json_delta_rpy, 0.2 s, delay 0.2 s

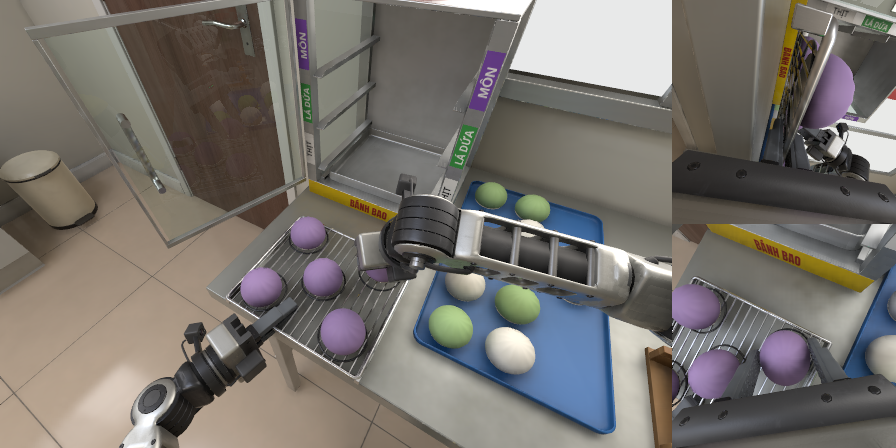R 431 -80 68, 46 7 -89, 15 -99 0, 62. L 359 78 29, 69 -72 1, -1 0 100, 5. Base. Head 0 47. Camera 120 0 491, 68 0 -73, 0 -100 0

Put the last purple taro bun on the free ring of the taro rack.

{"right": {"position": {"x": 0.5, "y": -0.4, "z": -3.7}, "rotation": {"roll": 0.0, "pitch": -0.4, "yaw": 0.0}, "grip": 0.72}, "left": {"grip": 0.00}}
